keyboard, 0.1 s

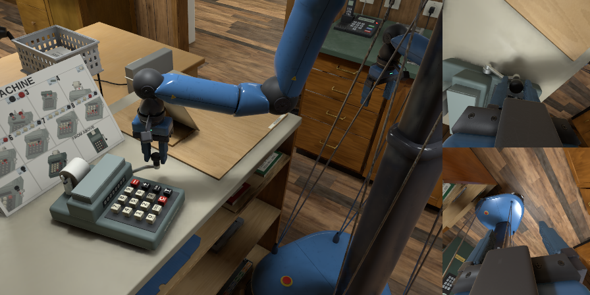R 551 693 1170, 0 100 0, 88 0 47, 94. L -162 688 828, 0 100 0, 98 0 -18, 35. Base. Camera 1636, 2 62 79, 100 -3 0

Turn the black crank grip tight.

L> q12
